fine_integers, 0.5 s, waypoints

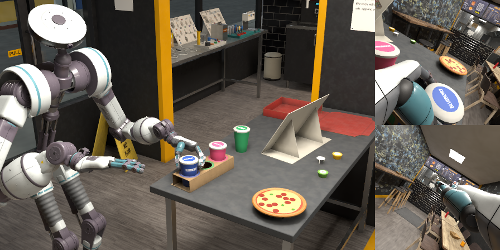R 708 -332 1099, 61 8 -79, 78 11 62, 35, tips 72 128 92, 37 177 119, 6 189 126. L 609 241 922, 51 -66 -55, -79 -61 0, 76, tips 21 -3 154, 30 -100 154, 6 -98 154. Base. Camera 1665 -1343 1878, -52 77 -37, 83 55 -2
70776,-33176,109901,17220,19771,6770,3522,7229,12778,9167,3748,17739,11938,648,18940,12571,60868,24099,92202,22031,-10773,11786,7606,2108,-256,15406,2982,-10006,15441,576,-9796,15442,0,0,0

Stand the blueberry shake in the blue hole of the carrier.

70751,-33101,109924,17184,19785,6759,3525,7326,12778,9160,3772,17701,11986,614,19001,12533,58592,27011,94472,22018,-10770,11786,10791,2161,1394,15230,2985,-12202,15445,575,-11854,15464,-1,-11,2
